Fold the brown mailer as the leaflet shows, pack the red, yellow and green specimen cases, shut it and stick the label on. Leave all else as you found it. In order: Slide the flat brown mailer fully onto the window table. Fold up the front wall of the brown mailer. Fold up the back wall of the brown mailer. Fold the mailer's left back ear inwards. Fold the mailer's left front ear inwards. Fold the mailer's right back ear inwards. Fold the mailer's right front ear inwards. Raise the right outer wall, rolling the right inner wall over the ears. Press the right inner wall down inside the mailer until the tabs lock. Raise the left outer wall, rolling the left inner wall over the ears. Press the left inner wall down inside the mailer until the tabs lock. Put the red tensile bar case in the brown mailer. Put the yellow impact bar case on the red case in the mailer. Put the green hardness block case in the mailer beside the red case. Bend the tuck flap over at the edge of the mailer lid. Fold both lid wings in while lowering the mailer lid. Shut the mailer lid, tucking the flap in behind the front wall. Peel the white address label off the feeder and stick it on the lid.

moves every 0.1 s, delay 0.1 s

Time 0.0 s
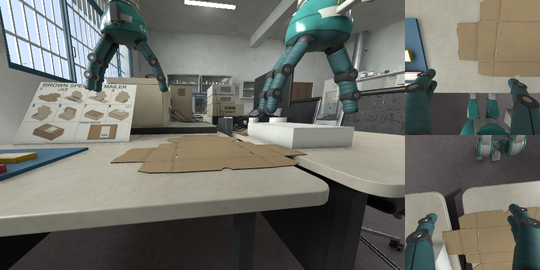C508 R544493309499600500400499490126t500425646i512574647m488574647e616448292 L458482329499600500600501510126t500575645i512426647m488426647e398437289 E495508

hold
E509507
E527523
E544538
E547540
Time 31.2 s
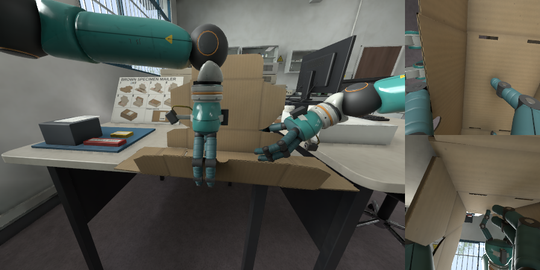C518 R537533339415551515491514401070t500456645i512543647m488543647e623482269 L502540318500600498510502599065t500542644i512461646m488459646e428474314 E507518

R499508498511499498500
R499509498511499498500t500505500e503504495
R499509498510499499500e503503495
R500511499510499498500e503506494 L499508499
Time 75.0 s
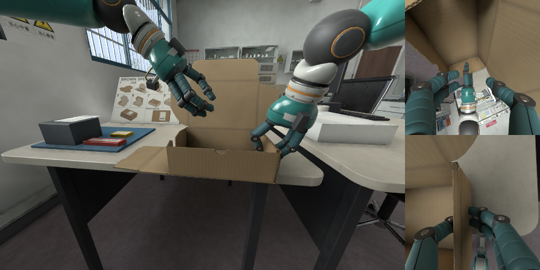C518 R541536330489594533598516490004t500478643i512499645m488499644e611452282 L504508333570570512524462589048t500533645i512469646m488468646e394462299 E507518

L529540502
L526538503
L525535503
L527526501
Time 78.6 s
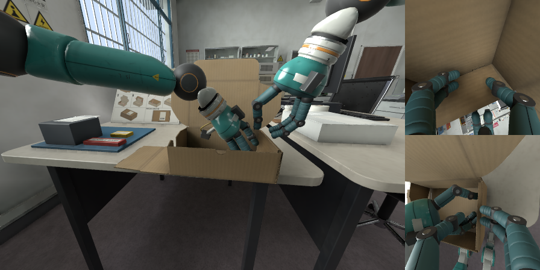C518 R537517330467590529593536498027t500478645i512521646m488521646e617447275 L534536333570570512524461589048t500533645i512469647m488467647e421481311 E507518

R493498500500497512500 Lm500501500
hold
Lt500501500i500485502
R501501501 Li500485502m500502500
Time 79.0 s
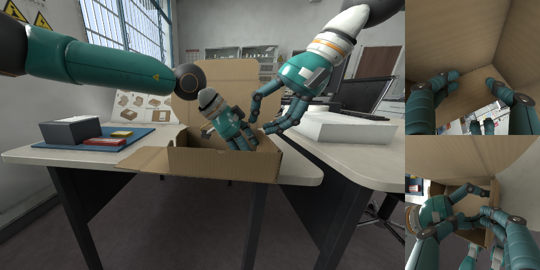C518 R534516330453584527587549501027t500478645i512521646m488521646e621450271 L534536333570570512524461589047t500533645i512469646m488467646e421481311 E507518

R501502501
R500505500 Li500484502
R499509499
R500511500
R501511500e498500502
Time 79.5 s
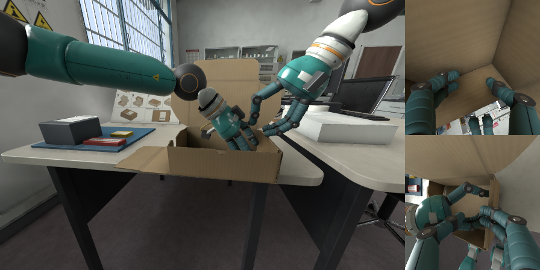C518 R534517330453584527587549501027t500478645i512521646m488521646e621450271 L534536333570570512524461589048t500533645i512469646m488467646e421482311 E507518

R501508500e499498501 L502506499i500483502
R501506500500500500500m500505502e501503500 L504505499m500502500
Rm500507503e501504500 L506505498m500502501
R501506500m500508503 L507505498
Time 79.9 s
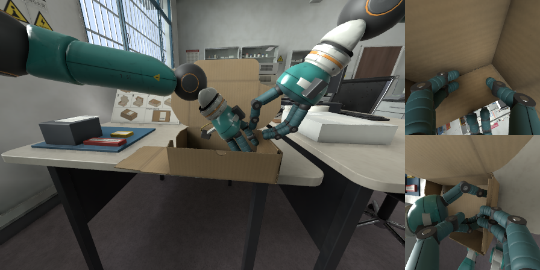C518 R534520330453584528588548501024t500478645i512521646m488516644e621451272 L534536333570570512524461589048t500533645i512468646m488467646e422481311 E507518

R502511499m500509503 L504505499i500485502
R502517499m500511503
R503521499m500514504
R504524499m500518505 L500507500i500488502
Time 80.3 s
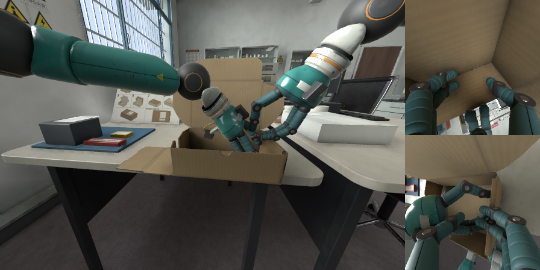C518 R534521330453584528587548502021t500478645i512519646m488511644e621452272 L536536333571570512524461589049t500533645i512465647m488469647e423482312 E507518

R504524499i500504502m500522507 Lt500500501
R502521499i500507503m500527508 Li500489502
R500510499i500509503m500531508 Li500490501m500500499
R498499499i500511503m500534507
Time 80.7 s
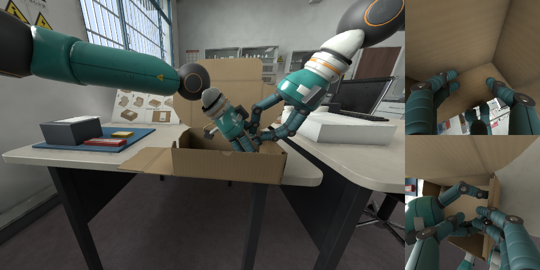C518 R535522330454584529588547502016t500478645i512515645m488506642e621452272 L536536333571570512524461589049t500533646i512465648m488469647e423482312 E507518

R498492500i500509502m500533506 Li500491501
R500488500i500502501m500530504e500491497 Lt500500499i500491501m500499500
R501492501i500498499e501492497 Li500492500m500499500
R501498501i500496499m500514500e502500498 Lm500498500
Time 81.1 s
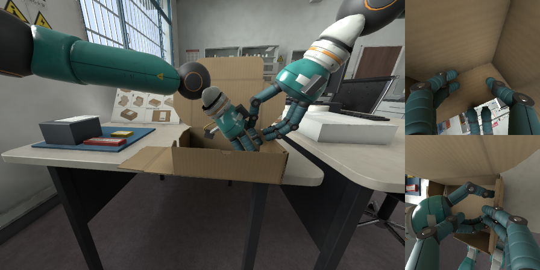C518 R534518330454584527588548501031t500478645i512525648m488527649e620450272 L536535332571570511524461589049t500533646i512465647m488469646e423482311 E507518

Rm500507499e501501499 Li500493501
Rm500504499 Li500494501m500498501
Rm500501499
R503501500m500499500 Li500495501m500498501
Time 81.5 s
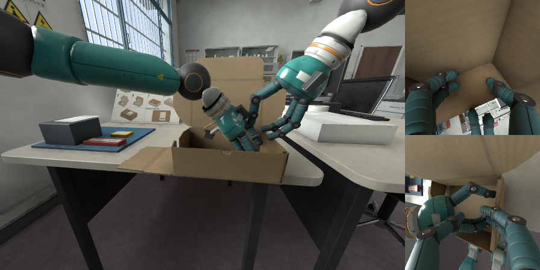C518 R533517330453584527587549501034t500477645i512522647m488534649e620449272 L536536332571570511524461589049t500533645i512465647m488469646e423482311 E507518

R508504500m500496500
R512507499m500495500 Li500496501
R510511499m500496499
R506514499 Li500497501
